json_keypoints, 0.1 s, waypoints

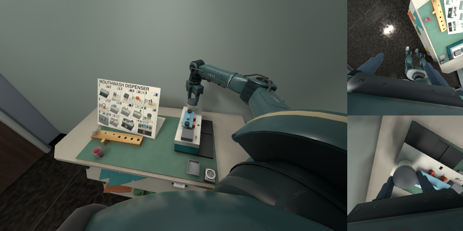R 520 -488 205, 1 0 -100, -99 14 -1, 61. L 390 280 621, 0 0 -100, 0 -100 0, 110. Base. Head -35 42. Camera 95 -46 619, 61 -43 -67, -57 -82 0
{"right": {"points": [519.5, -487.8, 324.9, 560.2, -493.5, 205.2, 480.4, -481.8, 204.6]}, "left": {"points": [389.1, 280.4, 740.5, 389.5, 215.2, 620.7, 389.6, 345.2, 620.4]}, "base": [0.0, 0.0, 0.000], "head": [-0.611, 0.733]}

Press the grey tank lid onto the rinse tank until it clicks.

{"right": {"points": [520.3, -488.8, 304.0, 555.8, -493.4, 184.1, 485.8, -483.2, 183.9]}, "left": {"points": [388.5, 281.2, 739.2, 388.6, 216.2, 619.2, 388.6, 346.2, 619.2]}, "base": [0.4, 0.4, 0.000], "head": [-0.610, 0.732]}
